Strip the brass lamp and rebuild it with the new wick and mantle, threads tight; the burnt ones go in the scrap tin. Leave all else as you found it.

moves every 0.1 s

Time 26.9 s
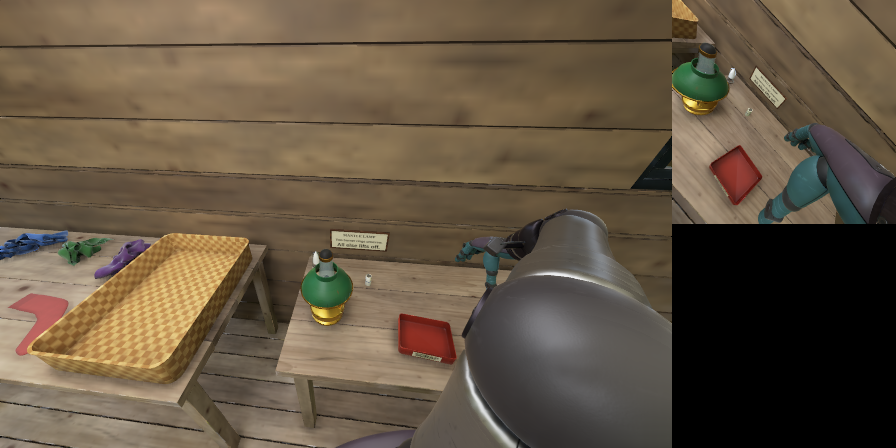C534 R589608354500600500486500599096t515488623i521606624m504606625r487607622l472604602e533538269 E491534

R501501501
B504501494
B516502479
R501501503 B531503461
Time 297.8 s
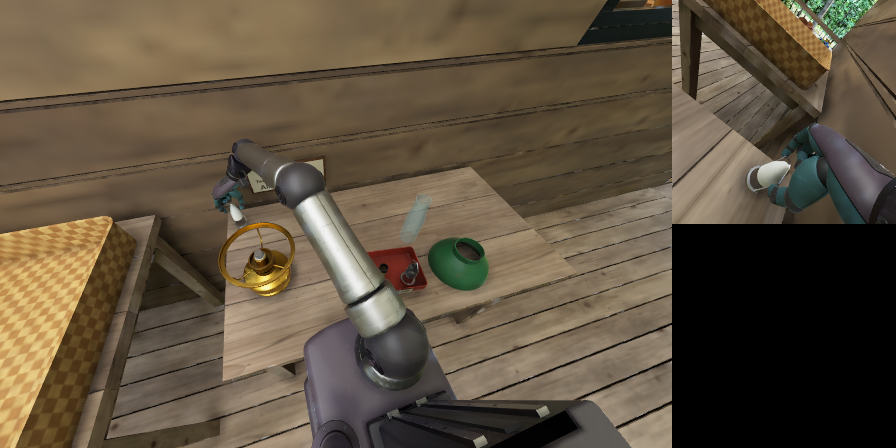C552 R405657391500600500405500468028t515516624i515574625m506544566r491541560l479540554e483583337 E483552

R522448488500504500500
R531437483500506500500
R538433479500507500500e529440466
R543432476500508500500
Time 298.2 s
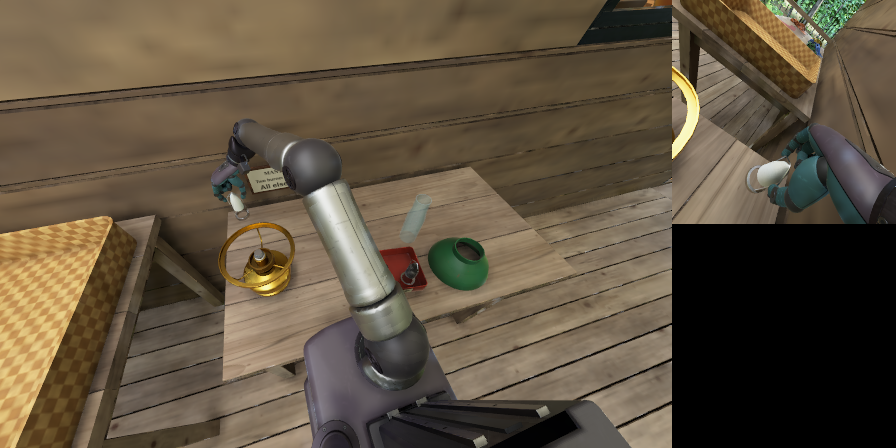C552 R415637386500600500403500475028t515516624i515574625m506544566r490541559l478540553e491565329 E483552

R546434475500508500500
R549436473499508500500
R551440472499508500500
R553445471499508500500
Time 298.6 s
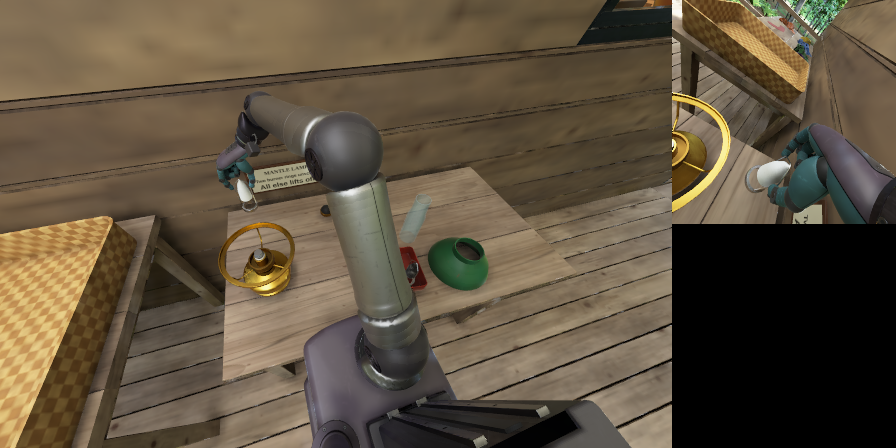C552 R431616377499600500401499484028t515516624i515574625m506544566r490541559l478540553e503547314 E483552

R549457472500507499500
R543474476500505499500
R532493482500504499500
R521509489
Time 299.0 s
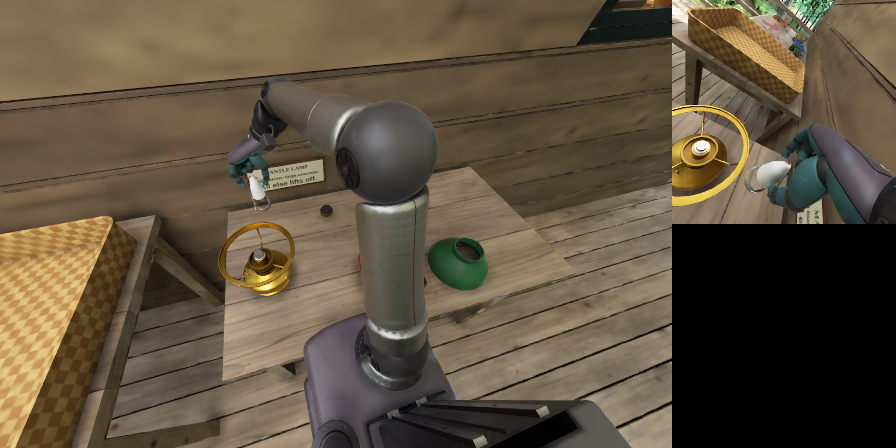C552 R444608369500600500400500491028t515516624i515574625m506544566r490541559l478540553e513539301 E483552

R512514494
hold
hold
hold
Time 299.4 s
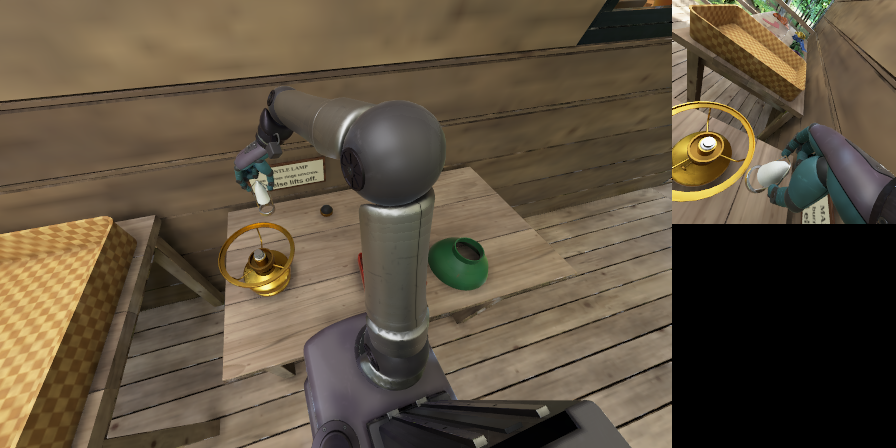C552 R446611368500600500400500491028t515516624i515574625m506544566r490541559l478540553e514538299 E483552

hold
B499501500
B491504500
B478509500
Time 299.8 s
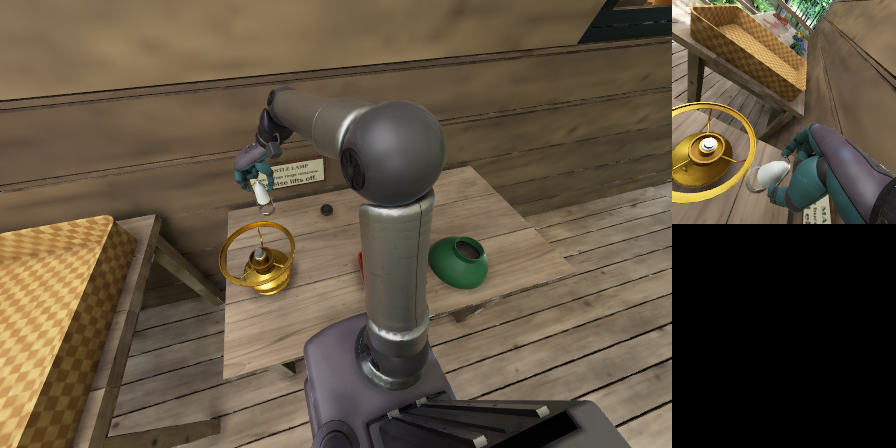C552 R446612368500600500400500491028t515516624i515574625m506544566r490541559l478540553e514538299 E483552

B464515501
R501498496 B454519501
B451520501
B455519501
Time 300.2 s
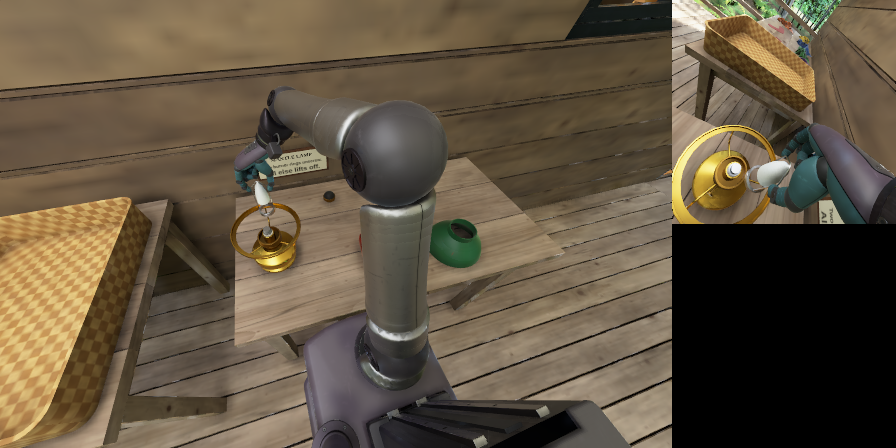C552 R446611368500600500400500491028t515516624i515574625m506544566r490541559l478540553e515538302 E483552

B464515501
B478509500
hold
hold
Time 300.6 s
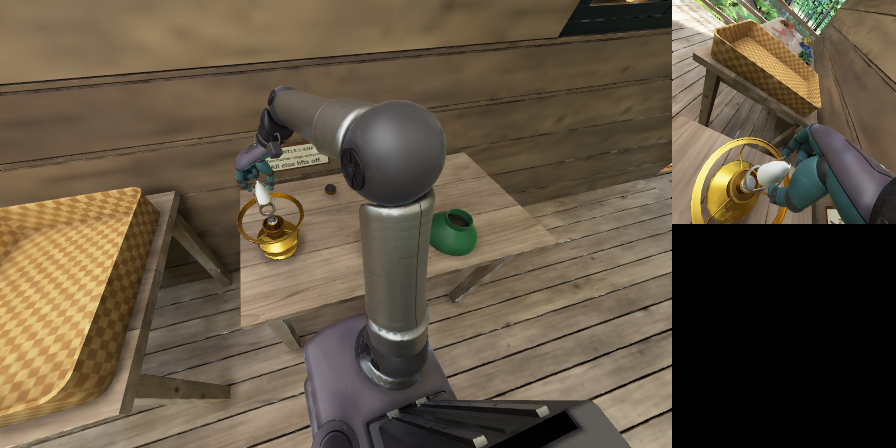C552 R446611369500600501400500491028t515516624i515574625m506544566r490541559l478540553e514538300 E483552

hold
hold
hold
hold
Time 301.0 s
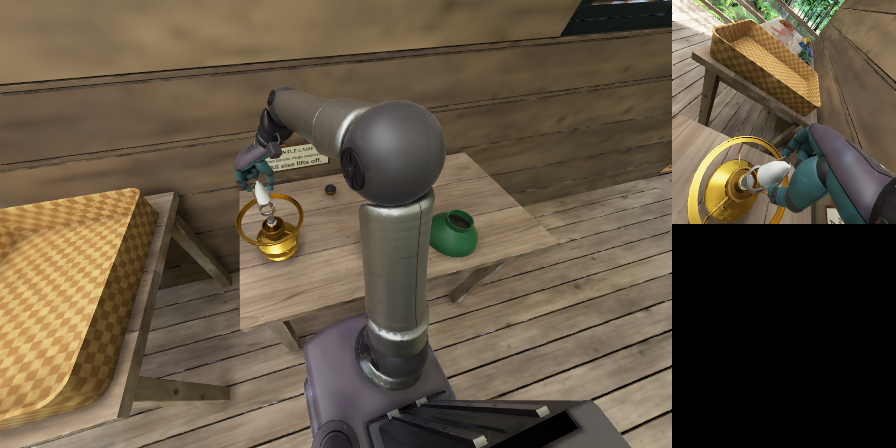C552 R446611368500600500400500491028t515516624i515574625m506544566r490541559l478540553e514538299 E483552

hold
hold
hold
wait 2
R502506499
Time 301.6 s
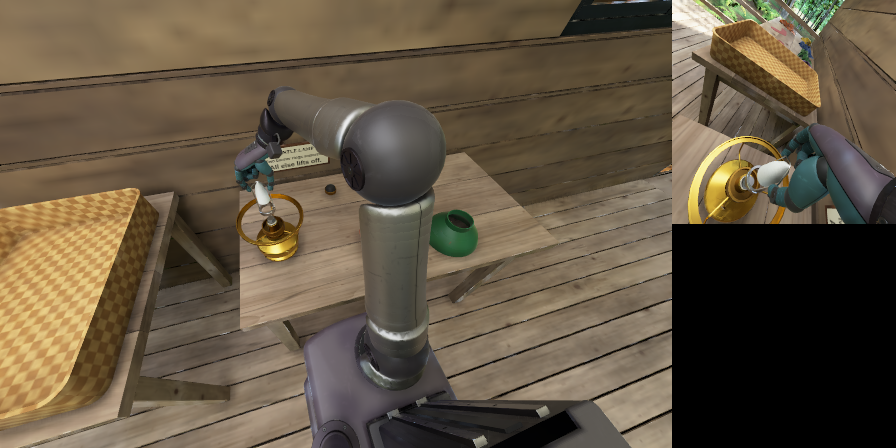C552 R446611368500600500400500491028t515516624i515574625m506544566r490541559l478540553e514538299 E483552

R502515498
R502524498
R502528498
R501526499
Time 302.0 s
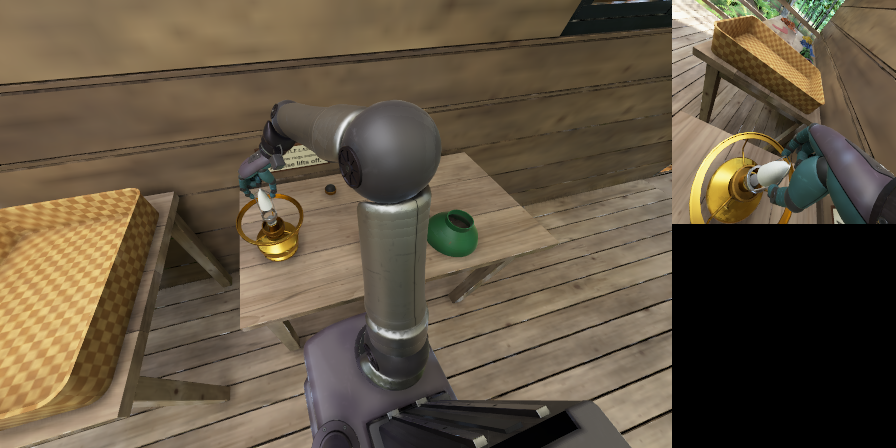C552 R447619368500600500400500491028t515516624i515574625m506544566r490541559l478540553e514538301 E483552

R501521499t499506499i501494499
R501512499
hold
hold
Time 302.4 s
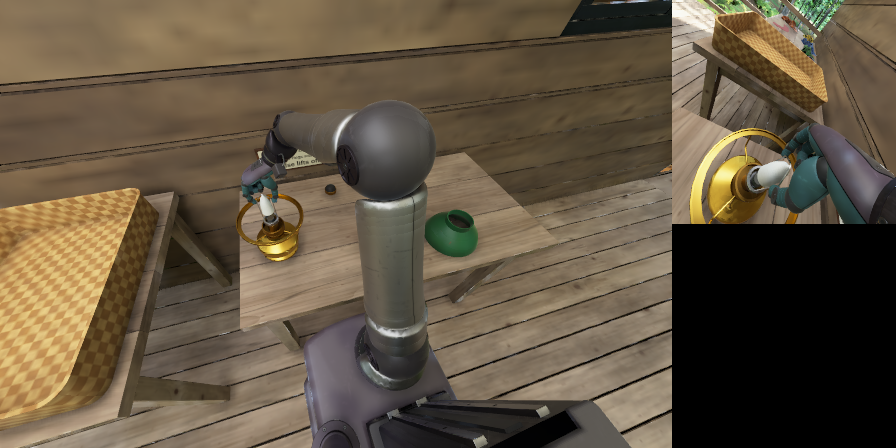C552 R446624368500600500400500491028t513516624i515574625m506544566r490541559l478540553e513539302 E483552

hold
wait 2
Rt502506500
hold
hold
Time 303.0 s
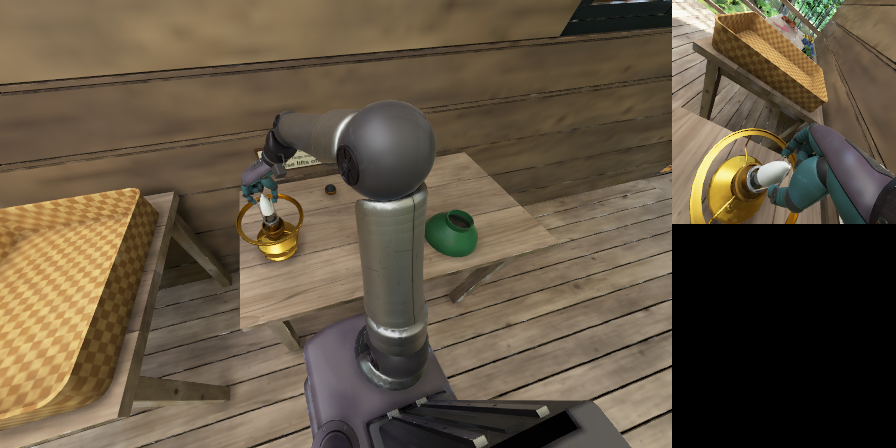C552 R446624368500600500400500491028t514516624i515574625m506544566r490541559l478540553e513539302 E483552

hold
hold
R501499500
hold
hold
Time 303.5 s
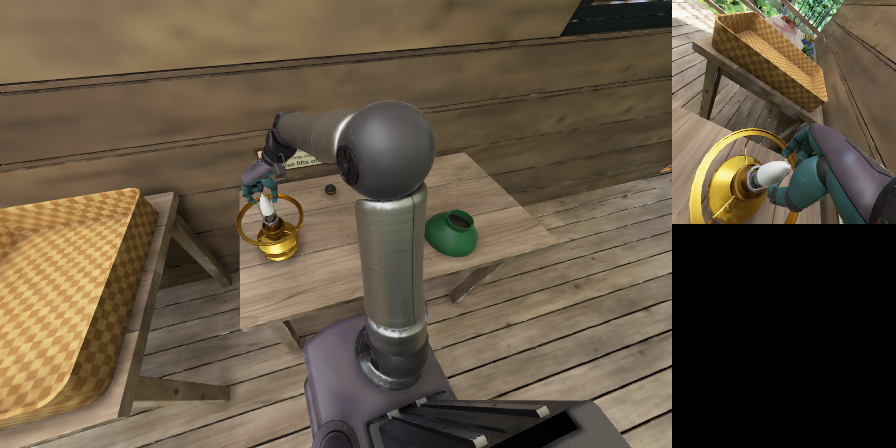C552 R446624368500600500400500491028t515516624i515574625m506544566r490541559l478540553e513539302 E483552

hold
R502501500
R502504500
R502505500
R501505500
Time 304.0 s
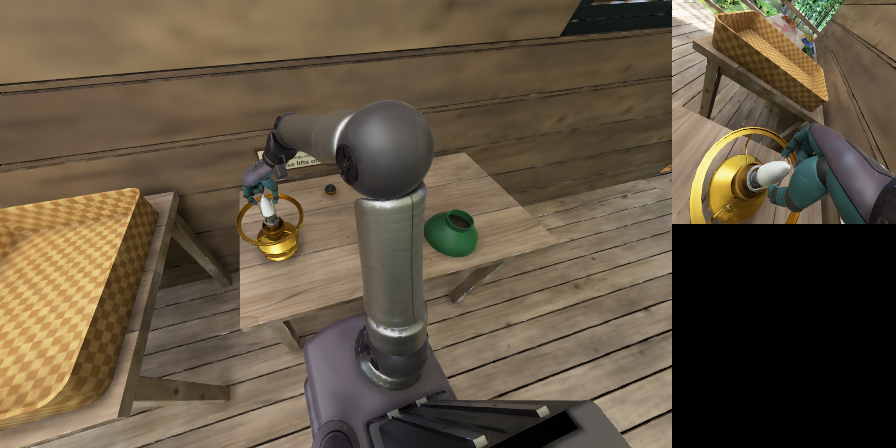C552 R447625368500600500400500491028t515516624i515574625m506544566r490541559l478540553e513539303 E483552

R501504500
R501504500
hold
hold
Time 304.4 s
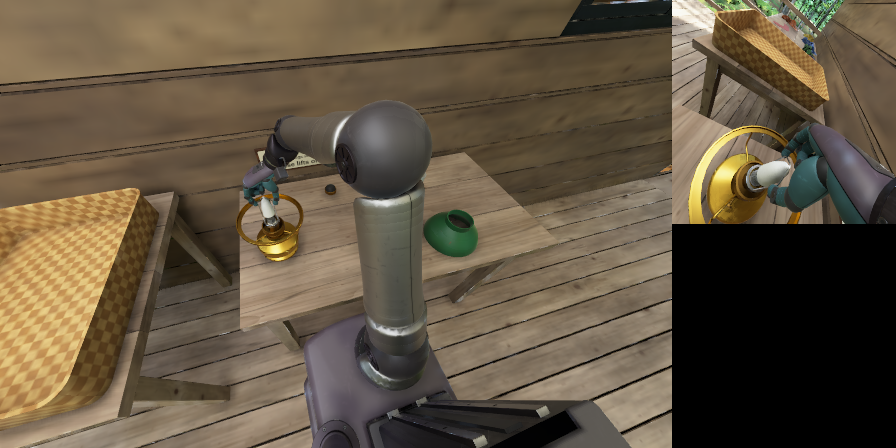C552 R447627369500600500400500491028t515516624i515574625m506544566r490541559l478540553e513540304 E483552

hold
hold
R501508499
R501517499
R502520499
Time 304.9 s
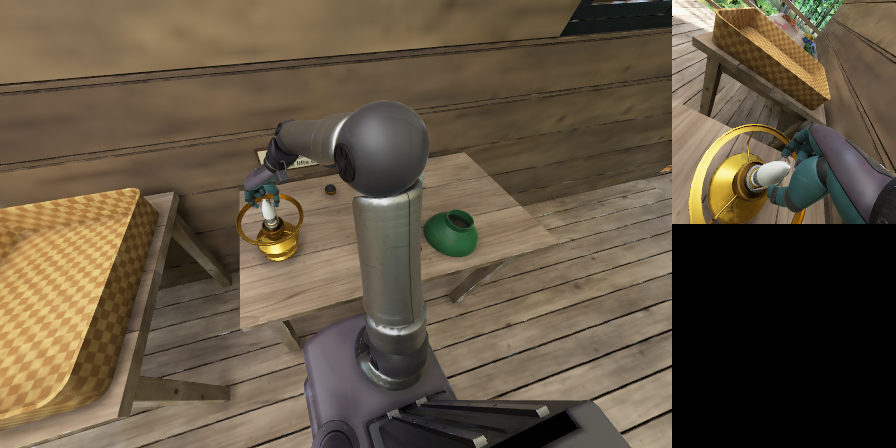C552 R446630368500600500400500491028t515516624i515574625m506544566r490541559l478540553e512540305 E483552

R502517499
R502509499
R501504499
hold
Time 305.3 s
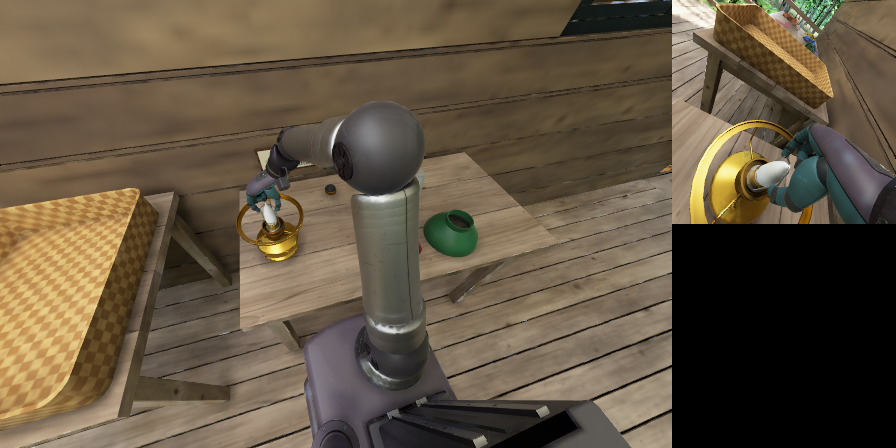C552 R447633368500600500400500491028t515516624i515574625m506544566r490541559l478540553e512541306 E483552

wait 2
Rt500503500i500497500
R501499500500499500500t500499500i500499500
Rt500498500i500502500
Rt500496500i500504500
R502493499t500490500i500512500m500500502r500500502l500500502
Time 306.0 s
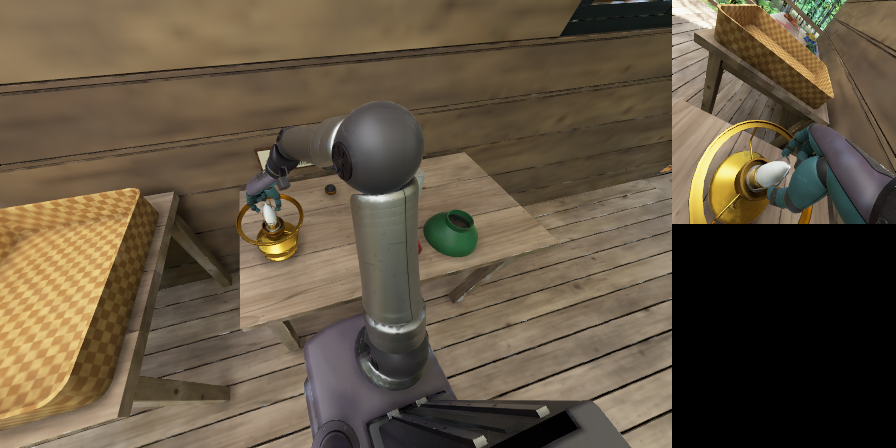C552 R446633369500600500400500490032t515513625i515576625m506544566r490541559l478540553e512541307 E483552

R502486499t500493500m500500505r500498503l500500503
R502473499m500500506r500498503l500500503
R503465499m500500505r500499503
R509461500l500500502
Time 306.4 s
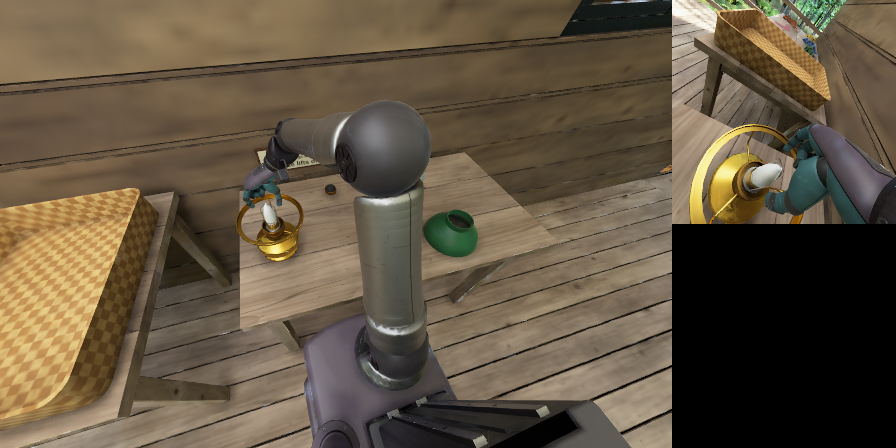C552 R447626368500600500400500490044t515506625i515586625m506544573r490540563l478540557e513540304 E483552

R520465501500502500500r500500502
R540471503500506500500m500500501r500500502
R558478504500511500500l501500501
R571486504500517500500r500501501
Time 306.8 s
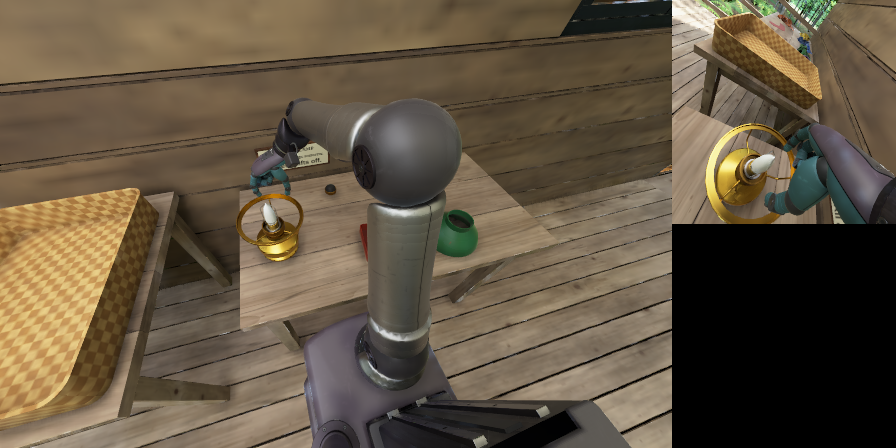C552 R457616369500600500400500496044t515506625i515587625m506544574r490540565l478540558e518537297 E483552

R577492505500521500500l501499501
R580498505500524500500
R581501505500525500500
R581503505500525500500
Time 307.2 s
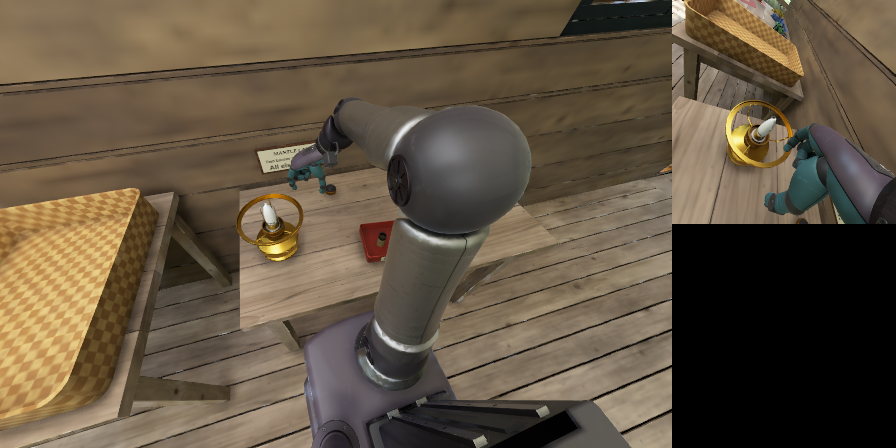C552 R483615371500600500402500522044t515506625i515587625m506544574r490540566l479539559e524534287 E483552

R580505505500525500500
R580507505500525500500
R580509505499526500500
R580510505500526500500
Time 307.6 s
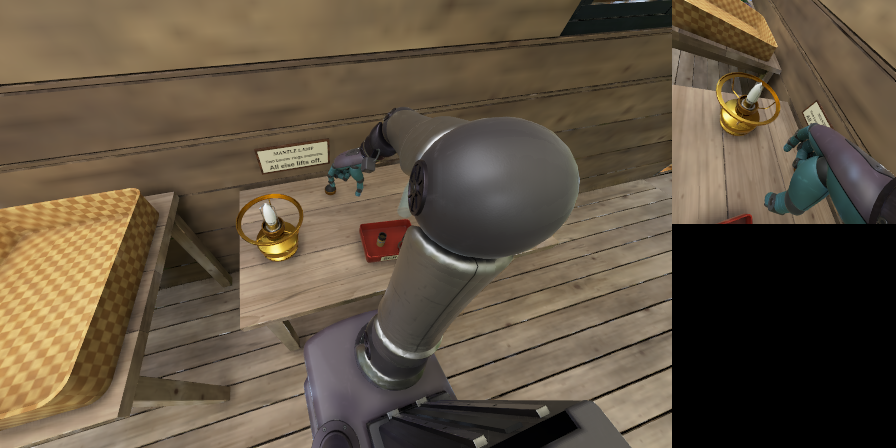C552 R510617373499600500413499550044t515506625i515587625m506544574r490540566l479539559e527533281 E483552

R580511505500525499500
R579513505500525499500
R579514505500525499500
R579515505500526500500
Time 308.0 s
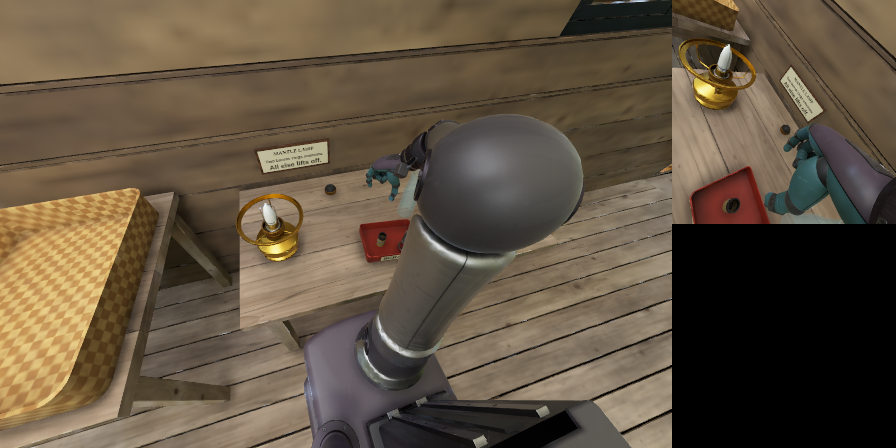C552 R537621375500600500432500573044t515506625i515587625m506544574r490540566l479539559e528533283 E483552

R579515505500526500500
R578517505500525500500e507506528
R578518505500525499500
R578520505500525499500
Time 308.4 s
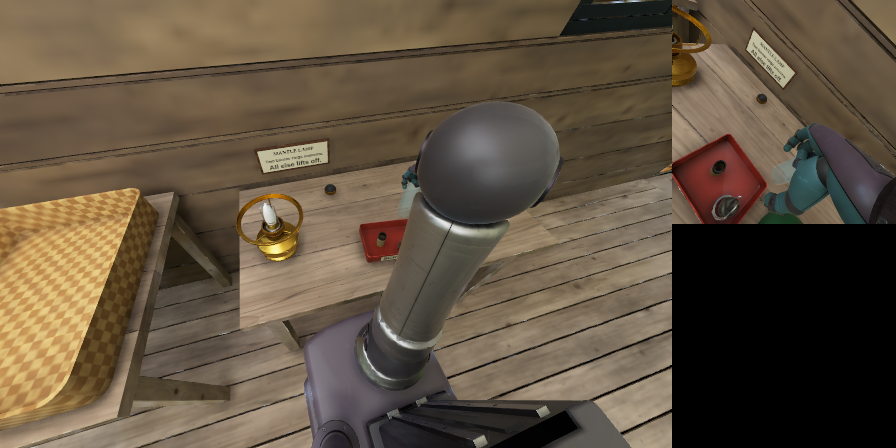C552 R563627377499600500456500590044t515506625i515587625m506544574r490540566l479539559e531535292 E483552

R578521505500526499500
R577524505500526499500
R575526505500525499500
R574529505500523499500
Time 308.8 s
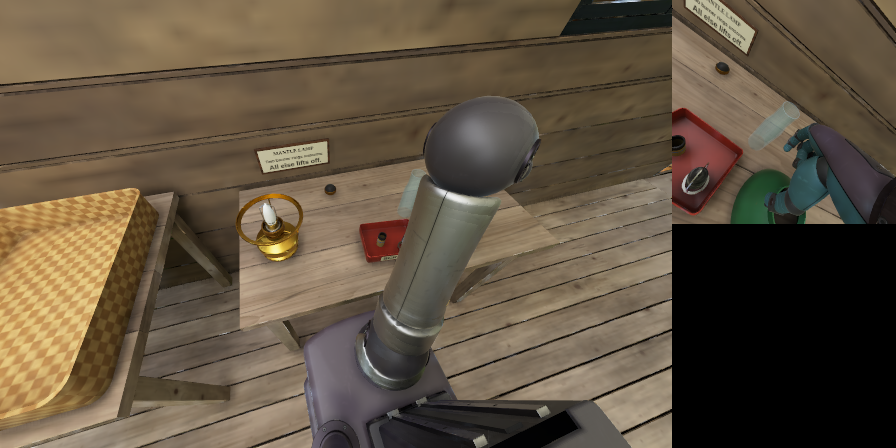C552 R589634379500600500485500599044t515506625i515587625m506544574r490540566l479539559e537539304 E483552

R570533504500521500500
R559537503500516500500
R545539502501510500500
R526536501
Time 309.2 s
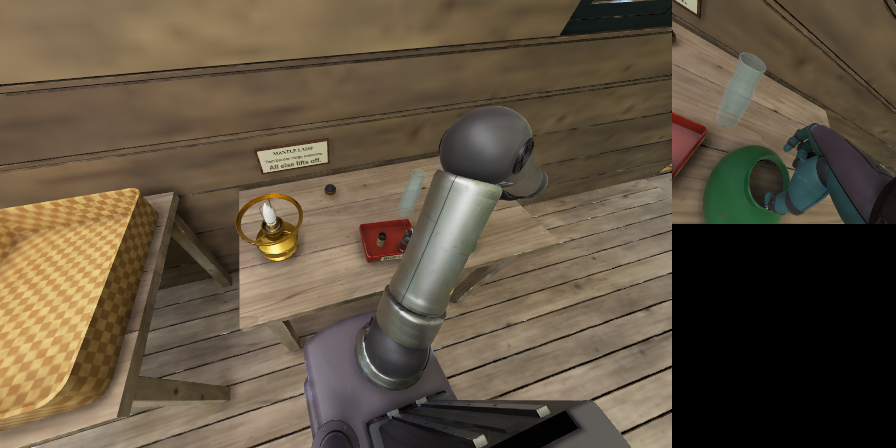C552 R610646380499600500505501600044t515506625i515587625m506544574r490540566l479539559e548547316 E483552

R512529500e514514515
R503518499e506508510
R500509499500500499500e501503505
hold
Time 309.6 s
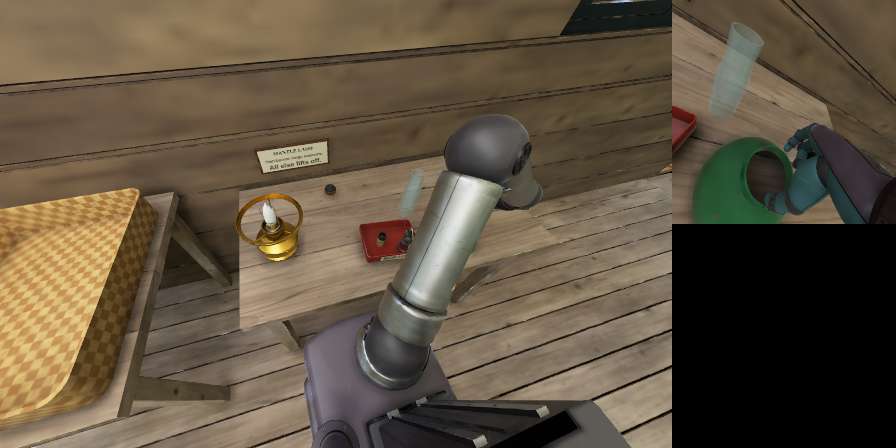C552 R614655380500600500506500600044t515506625i515587625m506544574r490540566l479539559e552551320 E483552

hold
R499499499
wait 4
R498499499
hold
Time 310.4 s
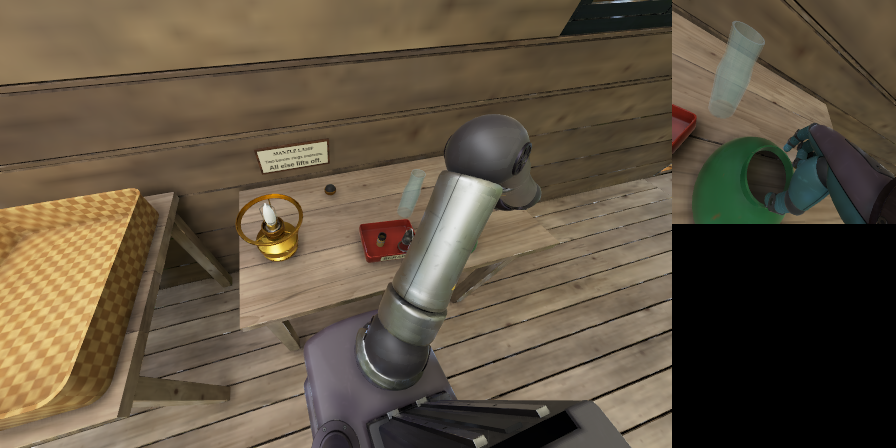C552 R613655380500600500506500600044t515506625i515587625m506544574r490540566l479539559e552551320 E483552

hold
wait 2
Ri501501501m500500501
Rt500496500i502506501m499501511
Rt500489500i505511501m498509532
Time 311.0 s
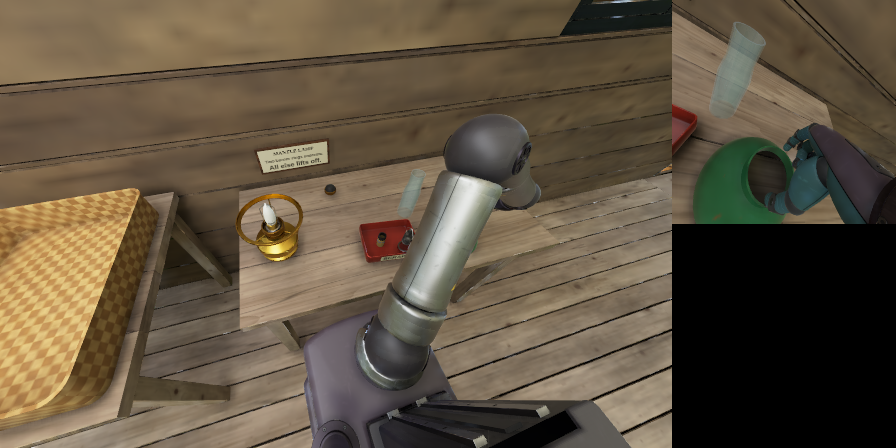C552 R613655380500600500506500600046t514505625i516589626m506543578r490540566l479539559e552551320 E483552

Rt501484499i506515499m499537546
Rt501486498i506512498m501559535
Rm502544515
Rm502527501
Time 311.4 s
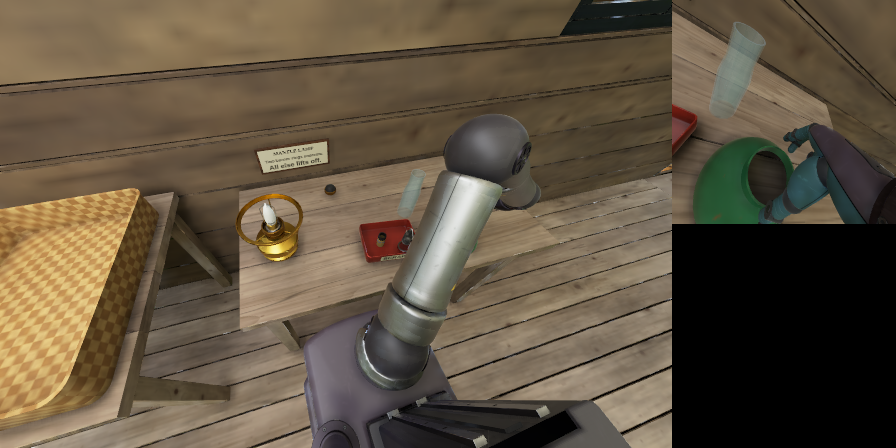C552 R613655380500600500506500600096t515489623i523605624m506596626r490540566l479539559e552551320 E483552

Rm500510500
hold
hold
hold
R500505498
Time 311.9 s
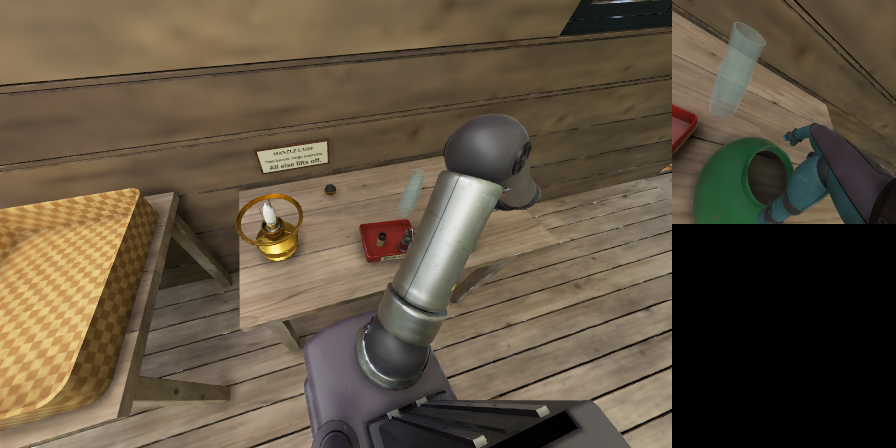C552 R613655380500600500506500600096t516488623i523606624m506606625r490540566l479539559e552551320 E483552

R500510498
R500516498
R500518498
R500516498
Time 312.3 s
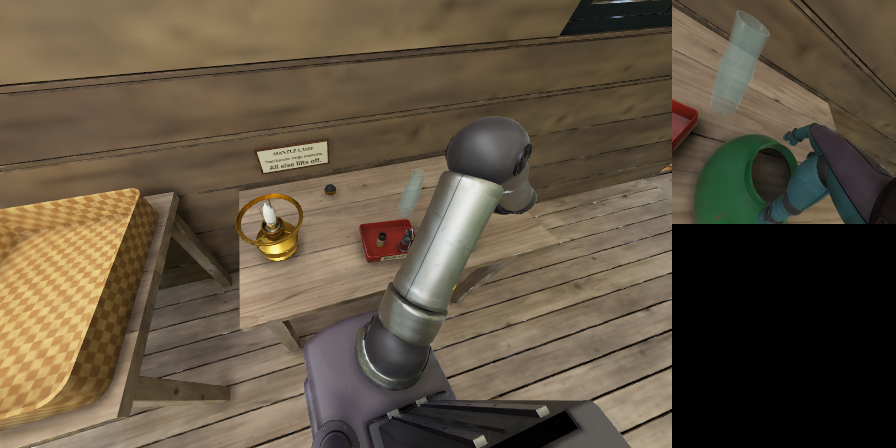C552 R613659380500600500506500600096t516488623i523606624m506606625r490540566l479539559e554553321 E483552

R499512499
hold
hold
R500500499
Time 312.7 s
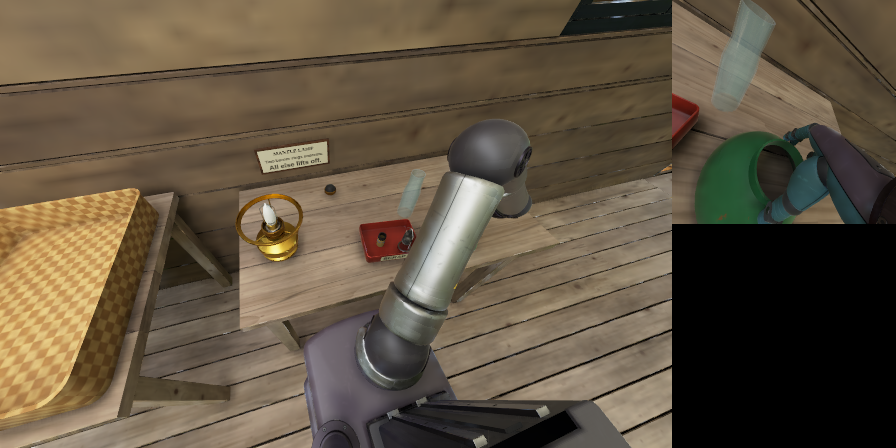C552 R613663380500600500506500600096t516488623i523606624m506606625r490540566l479539559e555554322 E483552

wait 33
Rt499506502i500497501m500497500
Rt499511502i500488501m500488500
Rt500509501
Rt500501500i501499500m500501500
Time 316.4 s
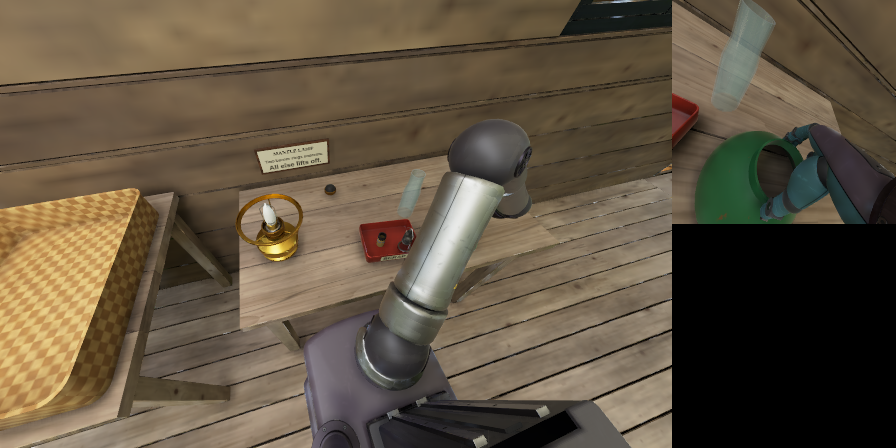C552 R613663380500600500506500600088t515494624i523597625m506597625r490540566l479539559e555554322 E483552

R500499499500499500500t500510502i500500501m500501500r500500499l500500499
Rt500522503i500494502m500494500r500500497l500500497
Rt501527503i499488503m500489501
R499498499t501523502i499486503m500489500r500500497l501501497
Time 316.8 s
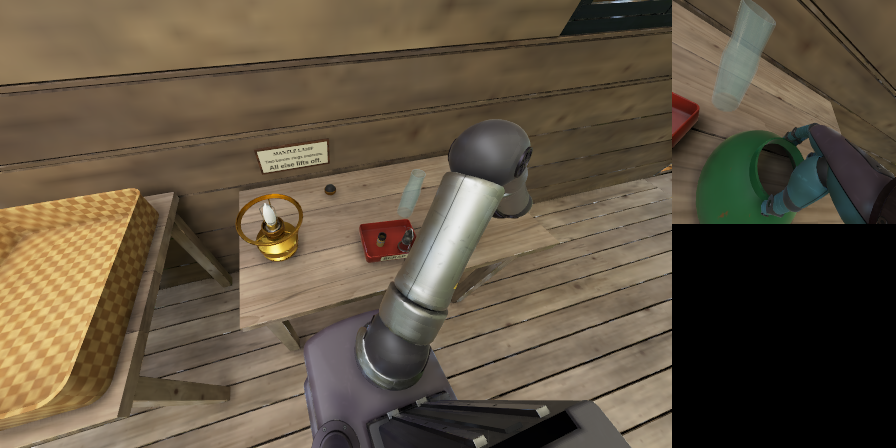C552 R613662380500600500506500600086t515498625i524600626m506599626r490540563l479539557e555554322 E483552

R499493499t501524501i499483502m500486500r500500497
R499485499i499482502l501501498
R500470499i499484502r500500497l500500498
R499456499
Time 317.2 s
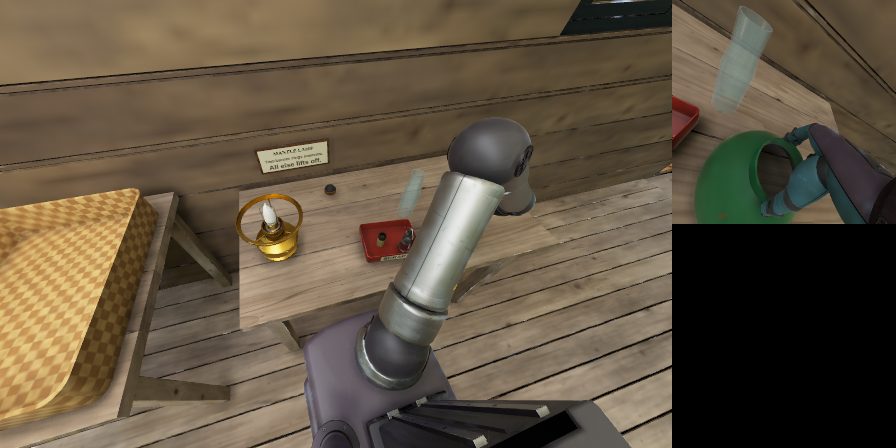C552 R613659379500600500506500600086t515497625i524598626m506598626r490540560l479541554e554552320 E483552

R499442499t501526501i499486502m500489500r500501497l500500498
R499435499
R500431499e478483482
R500430499r500501499l500501499
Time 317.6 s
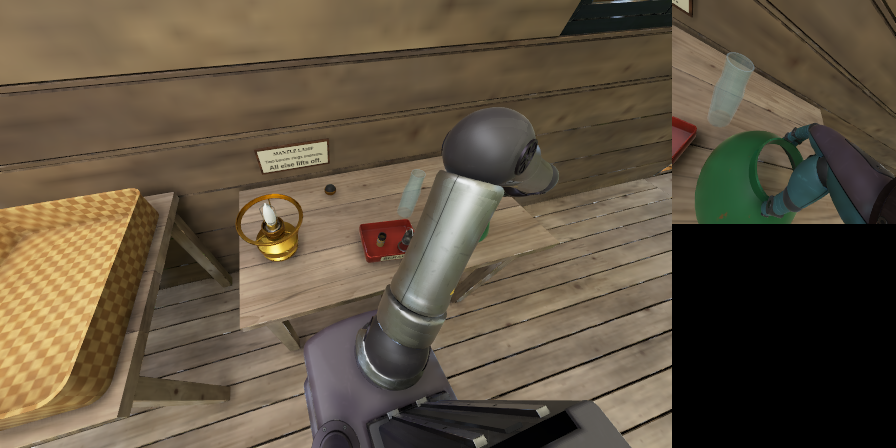C552 R613638380500600500505500600085t515498625i524598626m506598626r490541557l479541552e547546314 E483552

R500431499
R499433498
R494441498r499501499
R485449498500498500500
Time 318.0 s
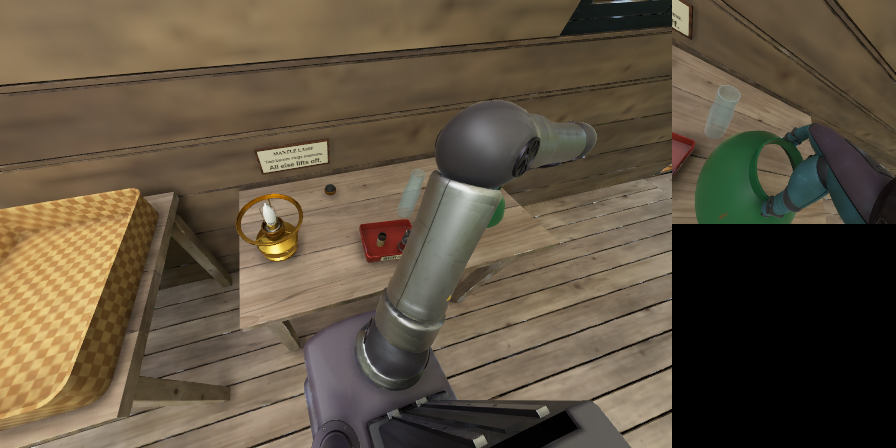C552 R613616380500600500505500600085t515498625i524598626m506598626r490542556l478542551e542542308 E483552

R468456497500495500500
R450461495500491500500
R436466494500487500500
R428471493500484500500
